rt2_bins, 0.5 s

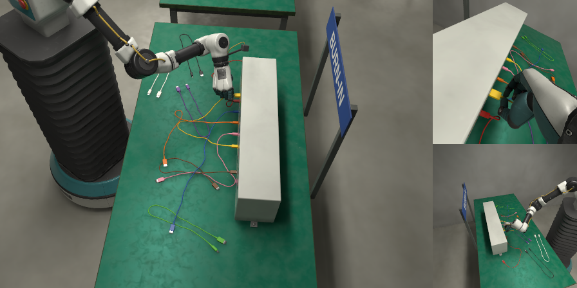R 288 -658 108, 16 -23 -96, -82 -57 0, 0, tips 19 38 106, 19 54 107, 7 44 67, -10 41 60, -22 40 55. Base. Camera -634 -1265 1344, 46 34 -82, 62 -78 3

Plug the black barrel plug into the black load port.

0 128 128 129 128 128 128 219 128 123 127 128 132 128 127 128 131 128 128 131 127 128 130 128 128 128
